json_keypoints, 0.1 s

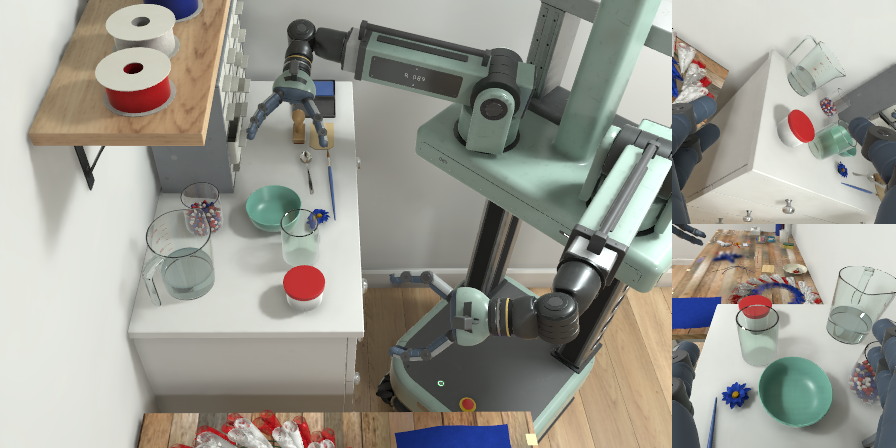R 446 -400 191, 74 58 -34, 65 -75 12, 126, tips 0 -75 146, 12 74 147, -12 74 147. L 610 43 174, 49 -82 -30, -54 -56 64, 100, tips 0 59 145, 12 -58 147, -12 -58 147. Camera 1140 397 1083, -49 -46 -74, -70 72 1
{"right": {"points": [357.8, -470.1, 232.2, 398.8, -345.1, 183.0, 493.7, -454.9, 199.9], "thumb": [0.0, -74.9, 145.6], "index": [11.5, 73.6, 146.7], "middle": [-11.5, 73.6, 146.7]}, "left": {"points": [550.9, 141.1, 210.1, 577.4, 9.6, 212.0, 641.8, 76.2, 135.8], "thumb": [0.0, 58.9, 145.5], "index": [11.5, -58.1, 146.6], "middle": [-11.5, -58.1, 146.6]}}

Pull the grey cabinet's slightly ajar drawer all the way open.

{"right": {"points": [300.7, -504.5, 248.9, 354.1, -386.7, 194.0, 438.9, -502.0, 223.4]}, "left": {"points": [544.0, 74.3, 214.5, 572.7, -54.8, 222.5, 628.6, 1.6, 142.9], "thumb": [0.0, 56.9, 145.5], "index": [11.5, -53.1, 146.6], "middle": [-11.5, -53.1, 146.6]}}
